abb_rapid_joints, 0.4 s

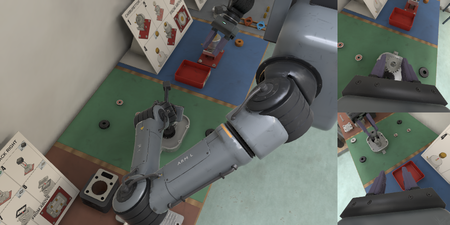R joints 25 95 -67 127 -19 11 -132, 331 -290 183, 29 64 -71, 91 -41 0, 45. L joints 48 45 -87 114 -30 -17 -128, 362 -1 115, 14 -69 -71, -98 -19 0, 43. Torso joints 538. Base. Camera 69 712 1068, 25 -57 -78, -91 -42 1
T_ROB_R: MoveAbsJ [25.2,94.9,-66.6,126.6,-18.6,10.8,-131.9], vmax, fine, tool0;
T_ROB_R: g_MoveTo 45.4;
T_ROB_L: MoveAbsJ [47.8,44.6,-87.4,114.0,-29.6,-16.6,-127.6], vmax, fine, tool0;
T_ROB_L: g_MoveTo 43.2;
Set_torso [538.3];
Set_base [0.0,0.0,0.0];

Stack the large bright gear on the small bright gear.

T_ROB_L: MoveAbsJ [46.0,43.7,-88.3,110.8,-27.3,-15.6,-130.7], vmax, fine, tool0;
T_ROB_L: g_MoveTo 33.6;
